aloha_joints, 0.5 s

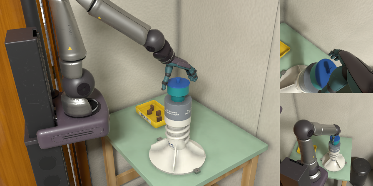R joints -11 -2 -24 127 41 25 -62, 436 -18 1000, 1 -1 -100, 96 27 1, 96, tips 15 -18 120, 20 118 117, 4 114 121, -12 113 117, -27 107 100. Torso joints 647. Base. Camera -4 -1044 1577, 24 84 -48, 96 -29 -4
[-0.196, -0.027, -0.422, 2.223, 0.711, 0.443, -1.082, 1.00, 0.015, -0.018, 0.120, 0.020, 0.118, 0.117, 0.004, 0.114, 0.121, -0.012, 0.113, 0.117, -0.027, 0.107, 0.100, 0.647, 0.000, 0.000, 0.000]

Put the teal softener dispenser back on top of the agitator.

[-0.156, -0.102, -0.408, 2.078, 0.477, 0.627, -0.856, 1.00, 0.015, -0.036, 0.106, 0.021, 0.130, 0.106, 0.004, 0.130, 0.108, -0.012, 0.131, 0.104, -0.030, 0.124, 0.084, 0.647, 0.000, 0.000, 0.000]
